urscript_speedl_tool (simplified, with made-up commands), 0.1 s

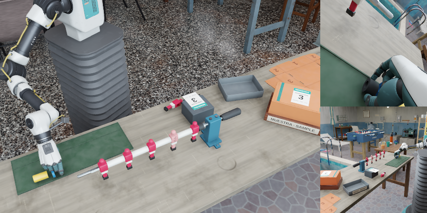R -437 1032 772, 0 100 0, 46 0 -89, 19, tips 15 23 124, 16 71 125, 7 45 63, -10 43 56, -22 41 51. Base. Camera 1060, -1 67 74, 100 2 0

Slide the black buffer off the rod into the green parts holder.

speedl(in_tool([0.003, 0.005, -0.056, 0.00, 0.00, 0.00]), a=5)
rq_move(173)
set_thumb([0.000, 0.000, 0.000])
set_index([0.000, 0.000, 0.000])
set_middle([0.000, -0.006, 0.023])
set_ring([0.000, -0.006, 0.022])
set_little([0.005, -0.006, 0.016])
set_base([0.000, 0.000, 0.00])
